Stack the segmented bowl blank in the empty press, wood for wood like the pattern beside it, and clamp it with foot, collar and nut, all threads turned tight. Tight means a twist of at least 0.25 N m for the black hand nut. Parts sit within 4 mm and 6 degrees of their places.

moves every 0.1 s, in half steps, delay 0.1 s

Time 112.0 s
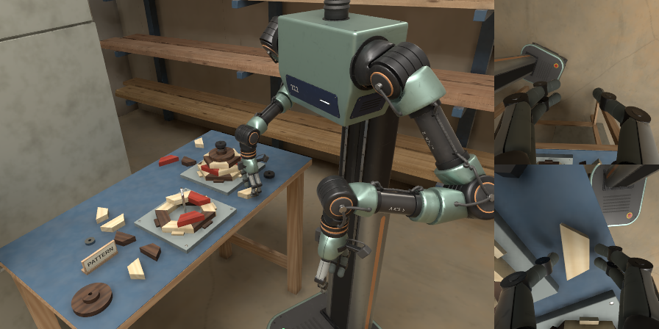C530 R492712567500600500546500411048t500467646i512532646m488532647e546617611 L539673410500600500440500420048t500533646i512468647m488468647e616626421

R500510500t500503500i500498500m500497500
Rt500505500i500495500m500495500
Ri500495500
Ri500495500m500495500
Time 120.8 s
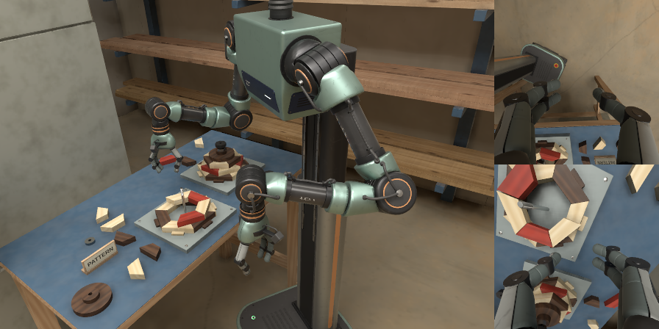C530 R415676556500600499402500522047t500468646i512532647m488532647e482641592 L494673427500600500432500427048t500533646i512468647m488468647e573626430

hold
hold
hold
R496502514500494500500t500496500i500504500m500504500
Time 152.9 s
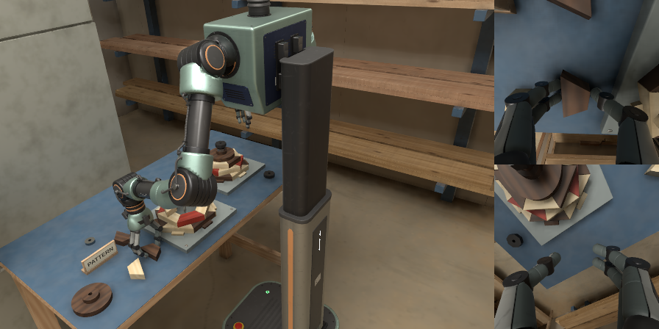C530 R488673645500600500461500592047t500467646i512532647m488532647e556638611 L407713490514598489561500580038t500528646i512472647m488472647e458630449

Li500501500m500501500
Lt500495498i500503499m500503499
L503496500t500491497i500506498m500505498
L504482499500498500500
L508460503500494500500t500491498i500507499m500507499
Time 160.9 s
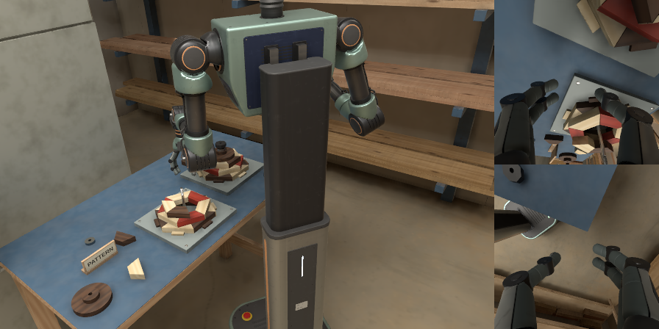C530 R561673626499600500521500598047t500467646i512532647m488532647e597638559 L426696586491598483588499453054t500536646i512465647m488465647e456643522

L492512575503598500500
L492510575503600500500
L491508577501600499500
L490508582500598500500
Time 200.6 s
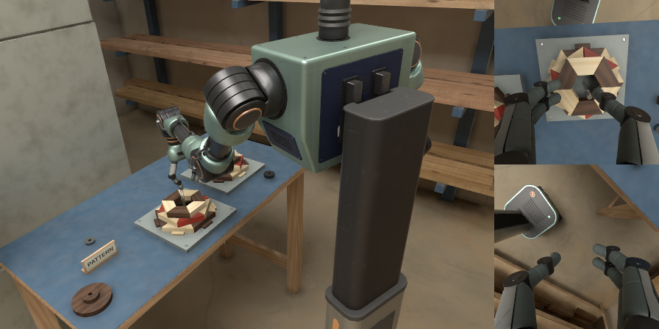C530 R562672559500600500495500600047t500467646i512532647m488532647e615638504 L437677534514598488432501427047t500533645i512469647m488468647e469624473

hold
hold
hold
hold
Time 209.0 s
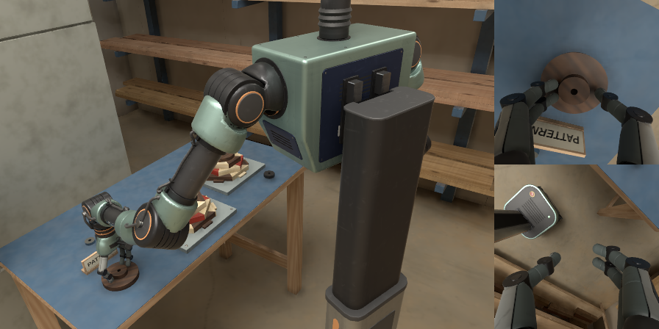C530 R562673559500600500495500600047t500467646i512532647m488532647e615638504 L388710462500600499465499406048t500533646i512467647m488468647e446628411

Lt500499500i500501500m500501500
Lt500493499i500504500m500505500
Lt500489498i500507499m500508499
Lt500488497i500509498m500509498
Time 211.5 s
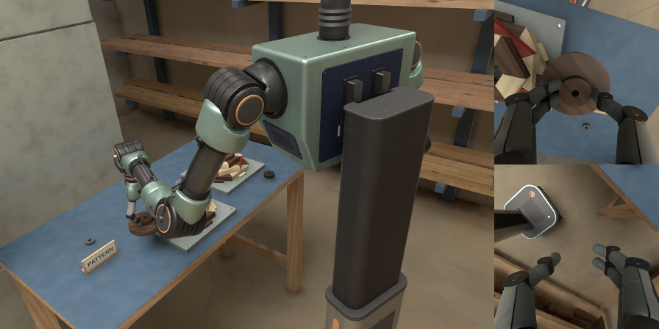C530 R562673559500600500495500600047t500467646i512532647m488532647e615638504 L411679496499600500454500411040t500528645i512471647m488471647e457636434

L562458600500510500500
L562472603499508499500t500493499
L555484598500508500500
L546498585501506499500
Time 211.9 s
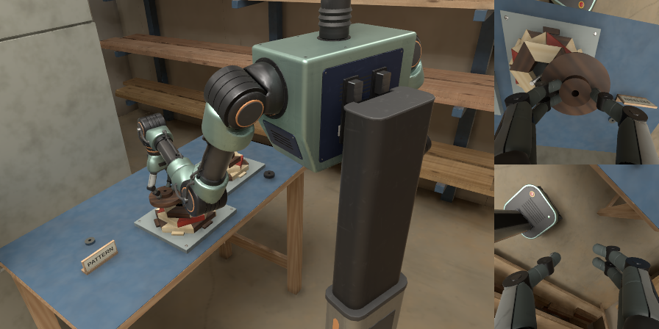C530 R563673560500600500495500600047t500467646i512532647m488532647e615638504 L424671519500600500447500415040t500528645i512471647m488471647e468633457

L536508564501504499500m500505499
L522510539t500494498i500505499
L512506519m500504499
Li500504499
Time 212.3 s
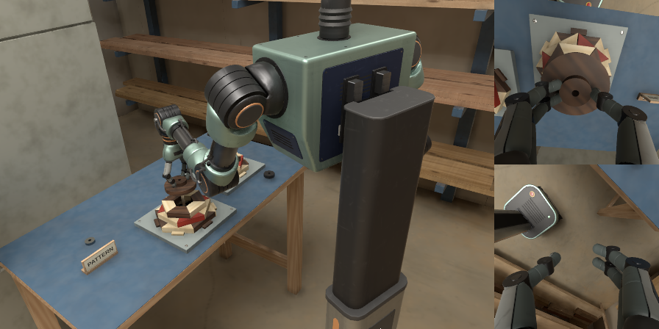C530 R563673560499600500495500600047t500467646i512532647m488532647e615638504 L431673532500600500445500416040t500528645i512471647m488471647e472630465

Lt500494499
Lt500493499i500505499m500505499
Lt500492498i500506499m500506499
hold
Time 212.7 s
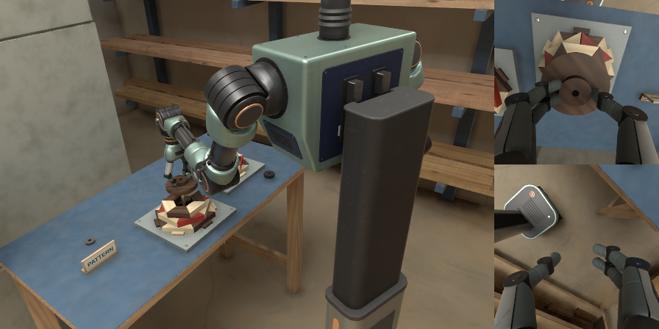C530 R563673559499600500495500600047t500467646i512532647m488532647e615638504 L431673532500600500445500416040t500528645i512471647m488471647e472630465

Lt500493498
Lt500494499m500505499
L500498497i500505499
L499498496
hold
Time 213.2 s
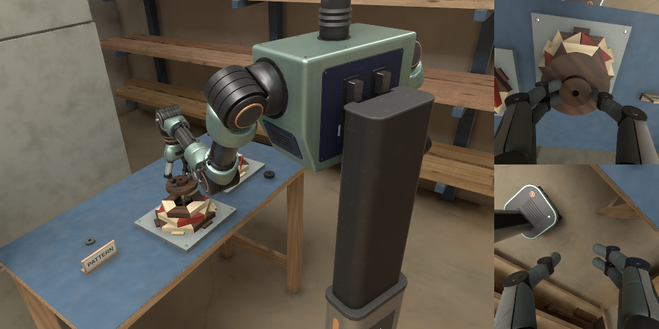C530 R563673559499600500495500600047t500467646i512532647m488532647e615638504 L431673532500600500445500416040t500528646i512471647m488471647e472630465

Lt500494498
Lt500495498i500504499m500504499
hold
Lt500494499i500505499m500505499
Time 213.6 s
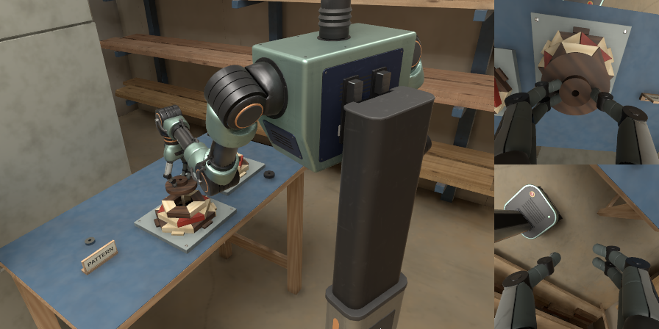C530 R563673559499600500495500600047t500467646i512532647m488532647e615638504 L431673532500600500445500416041t500529645i512471646m488471647e472630465

Lt500492499i500506499m500506499
Lt500491498i500507499
hold
Lt500493498i500506499
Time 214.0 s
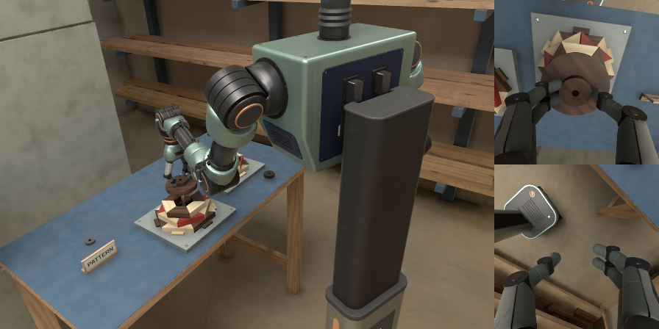C530 R563673559499600500495500600047t500467646i512532647m488532647e615638504 L431673532500600500445500416040t500528645i512471647m488471647e472630465

Li500505499m500505499
Lt500495499
hold
L500500497i500504499
L497502497m500504499
L497504497
L499502496
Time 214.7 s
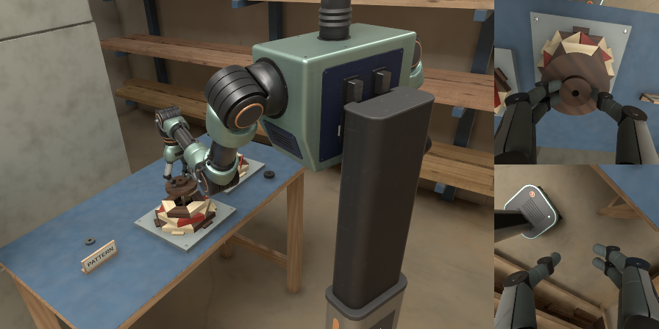C530 R563673559499600500495500600047t500467646i512532647m488532647e615638504 L431674532500600500445500416041t500528646i512470647m488471647e472630465

L500502497
L500504497
L500504497
L500502497
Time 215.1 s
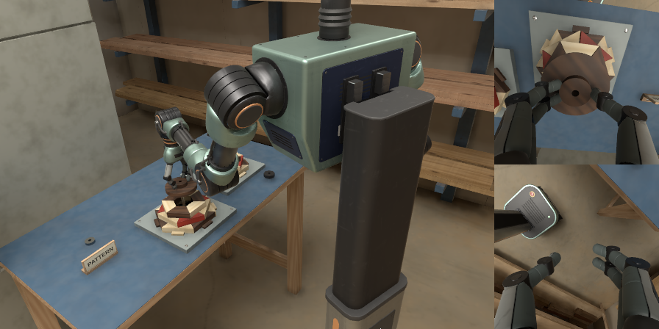C530 R563673559499600500495500600047t500467646i512532647m488532647e615638504 L431676532500600500445500416041t500528646i512470647m488471647e472630465

hold
hold
hold
L502516496500500503500
L502536496
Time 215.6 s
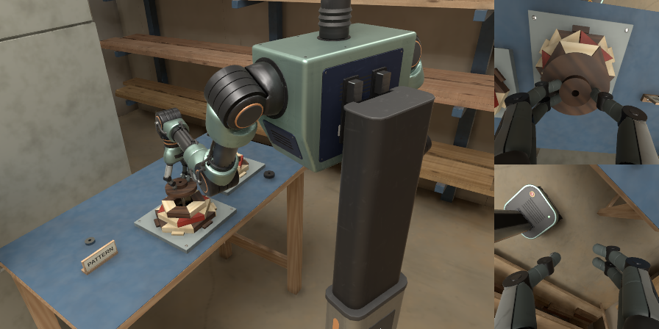C530 R563673559499600500495500600047t500467646i512532647m488532647e615638504 L430677532499600500445500416041t500528646i512470647m488471647e472631464

L501548499
L499548499
L500536497
L500520497
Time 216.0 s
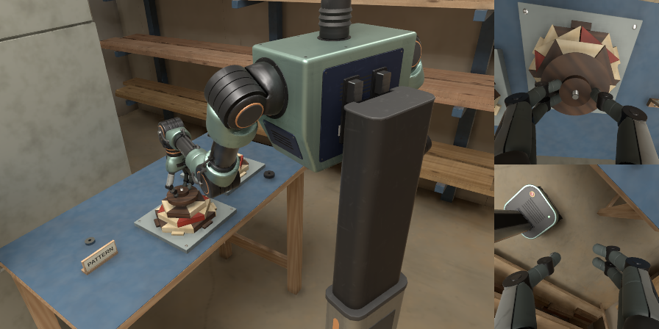C530 R563673559499600500495500600047t500467646i512532647m488532647e615638504 L431687532499600500445499416041t500528646i512470647m488471647e473631464

L500506497
L500500497
Li500505499m500505499
Lt500494498
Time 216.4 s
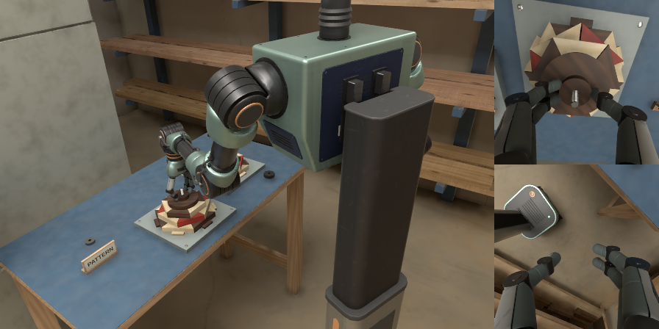C530 R563673559499600500495500600047t500467646i512532647m488532647e615638504 L431689532499600500445499416040t500528646i512471646m488471646e472631464

Lt500495499i500504500m500504500
L500500497501500499500t500498500i500501500m500501500
Lt500501500i500499500m500499500
Lt500502500i500498500m500498500
L500496497t500504500i500496500m500496500
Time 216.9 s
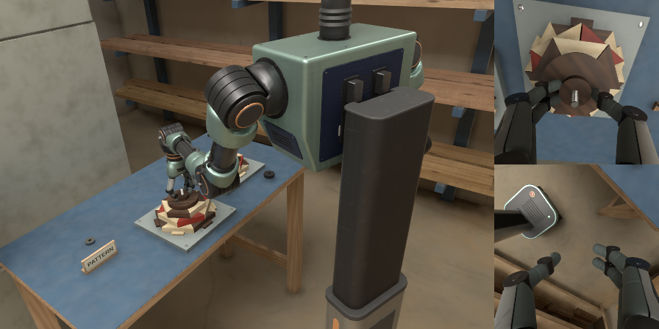C530 R563673559499600500495500600047t500467646i512532647m488532647e615638504 L430689532500600501445500416043t500530646i512469647m488470647e472631463

L500482497t500505500i500495500m500495500
L501468499t500506500i500495500m500494500
L501464499i500498500m500497500
L500468497i500499500
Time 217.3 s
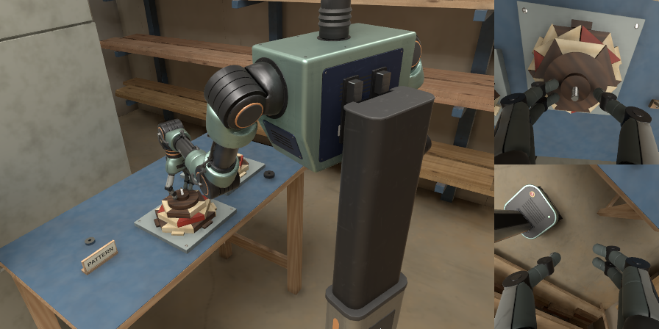C530 R562673559499600500495500600047t500467646i512532647m488532647e615638504 L431684532500600501445500416054t500535646i512465647m488465647e472631464

L500480497
hold
hold
hold
B503501498
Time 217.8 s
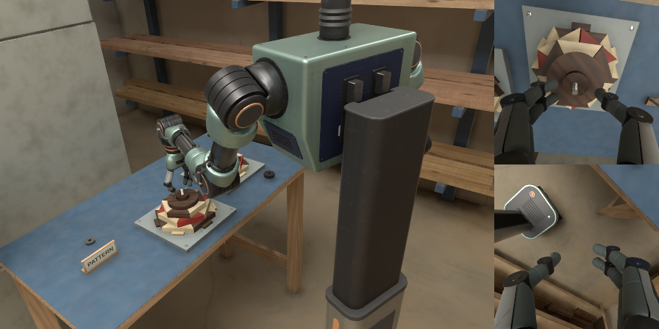C530 R563673559499600500495500600047t500467646i512532647m488532647e615638504 L431681532500600500445500416055t500536646i512465647m488465647e472631464

B512503493
B526505485
B538507478
B547509473
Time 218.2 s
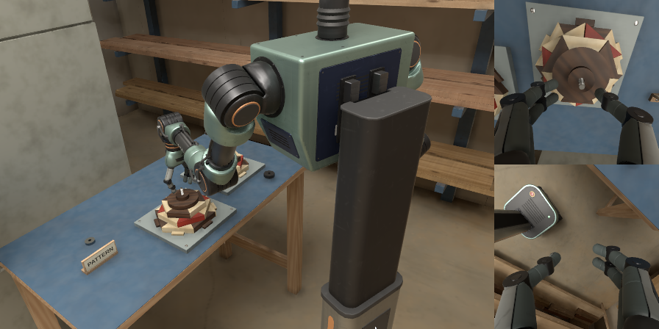C530 R562672563499600501498499600047t500467646i512532647m488532647e610638509 L429680539499600501442500418055t500536646i512465647m488465647e466631474

B553510470
B554509469
B551509470
B544508473
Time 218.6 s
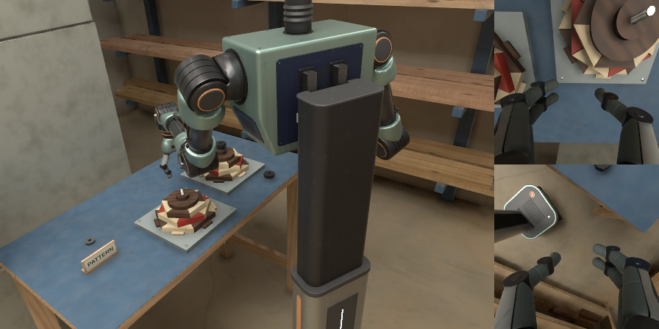C530 R555673581500600500507500600047t500467646i512532647m488532647e600638520 L421682570500600500435500424055t500536646i512465647m488465647e453631499

L508492491 B536507478
B524504485
B511502493
hold
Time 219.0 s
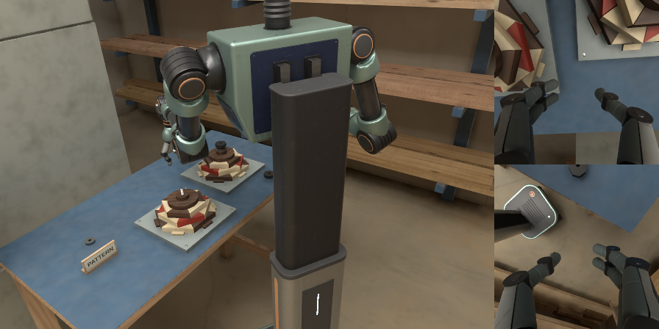C530 R554673590500600500513500599047t500467646i512532647m488532647e596638526 L419682587500600500431500428055t500536646i512465647m488465647e449631512

hold
hold
hold
hold
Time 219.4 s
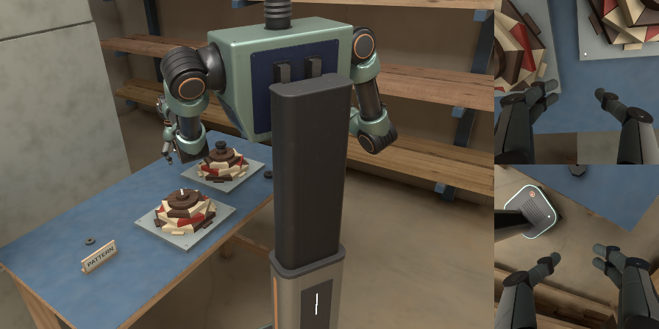C530 R555672589499600500513500599047t500467646i512532647m488532647e596638526 L420681585500600501431500428055t500536646i512465647m488465647e449631512

hold
hold
hold
hold
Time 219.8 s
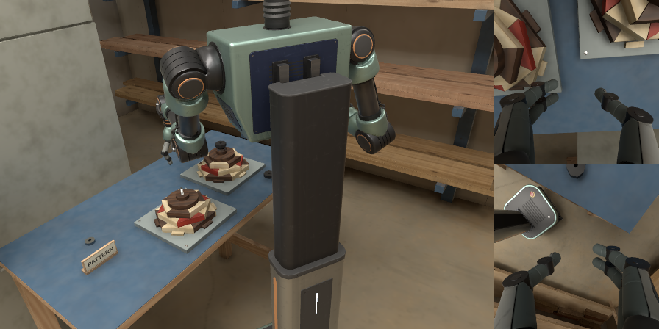C530 R554673590499600500513500599047t500467646i512532647m488532647e596638526 L419682587500600500431500428055t500536646i512465647m488465647e448631512

hold
Lt500504501i500496501m500496501
Lt500512503i500485503m500485503
Lt500528502i500474502m500474502
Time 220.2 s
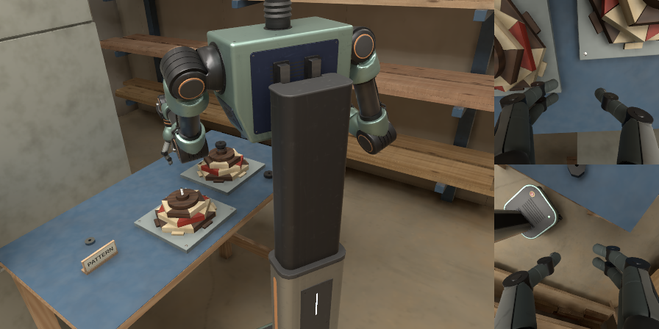C530 R555673590499600500513500599047t500467646i512532647m488532647e596638526 L420681586500600501431500428058t500538646i512463647m488463647e448631512

Lt500532500i500472500m500472500
Lt500525497i500475497m500475497
Lt500513497
Lt500507498
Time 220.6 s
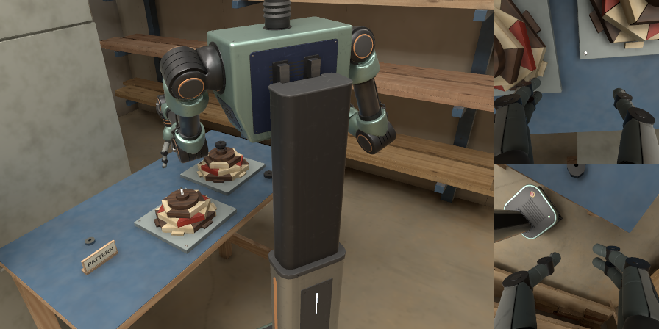C530 R554673590499600500513500599047t500467646i512532647m488532647e596638526 L420681586500600501431500428123t500571647i512431648m488431648e448631512

hold
Lt500500499i500501500m500501500
L495500494t500487500i500510500m500510500
L490502485i500512500m500512500
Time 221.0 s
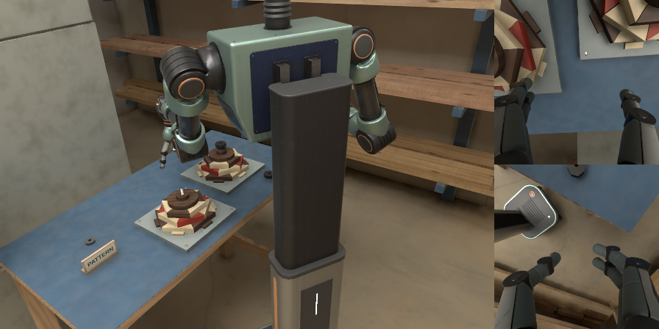C530 R554673590499600500513500599047t500467646i512532647m488532647e596638526 L419681586500600501431500428126t500574645i512428647m488428647e448631512

L476506470500498500500t500489500i500511500m500510500
L462512454500496500500t500493499i500511499m500510499
L452518441500494500500t500494500i500511500m500510500
L446520433500492500500t500495500i500511500m500511500
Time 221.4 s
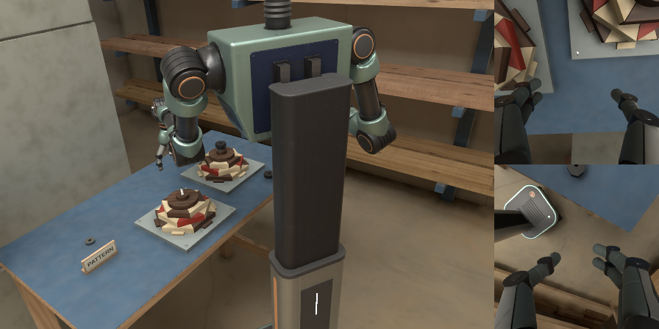C530 R554673590499600500513500599047t500467646i512532647m488532647e596638526 L413684579500600500432500426100t500560645i512443647m488443647e443634504

L440522427500490500500t500494500i500512498m500511500
L439522429500490500500t500493500i500512495m500511497
L440520430500490500500t500492500i500512490m500511493
L440520430500488500500t500492500i500513486m500512486
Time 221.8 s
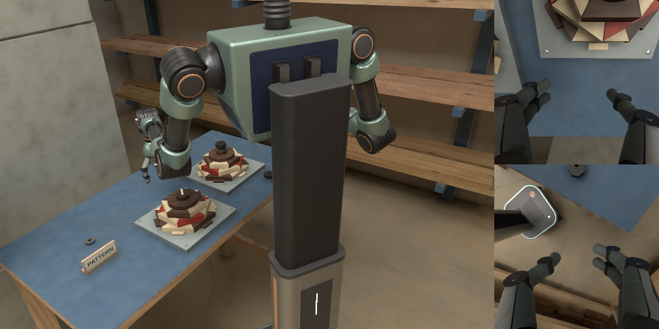C530 R554673590499600500513500599047t500467646i512532647m488532647e596638526 L400689564499600500438500422078t500552646i512458644m488456645e433636490

L440522427500488500500t500491496i500504493m500511486
L442522429500488500500t500491493i500503493m500504493
L440522427500488500500t500491490i500502497m500503496
L442520429500488500500t500490487
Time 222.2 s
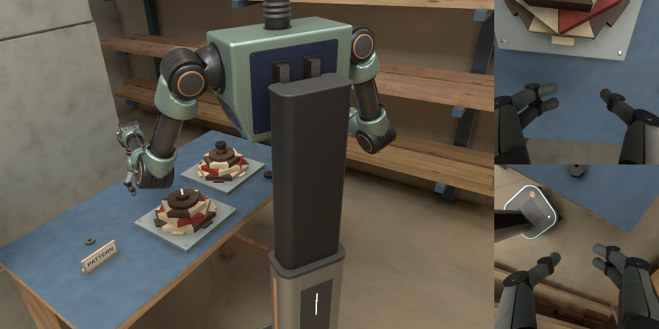C530 R554673590499600500513500599047t500467646i512532647m488532647e596638526 L385695547500600500446500416055t500540639i512468631m488468632e422634476

L439520429500486500500t500493496i500501500
L440520430500488500500t500503503i500501500
L442520429500488500500t500501501
L442520429500488500500t500498497
